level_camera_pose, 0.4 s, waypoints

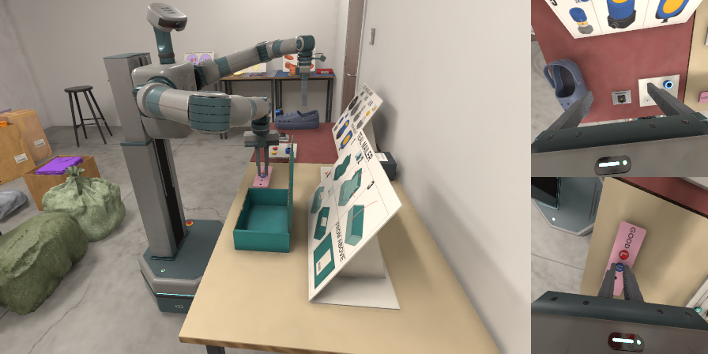R -29 515 1028, 0 100 0, 100 0 6, 17. L 182 337 1470, 0 100 0, -10 0 -99, 128. Base. Camera 1367, -2 46 89, 100 4 0
R493629507500600500600500506017 L546584618500600500490500401128 B500500500

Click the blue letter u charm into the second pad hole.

R493630507500600500600500506000
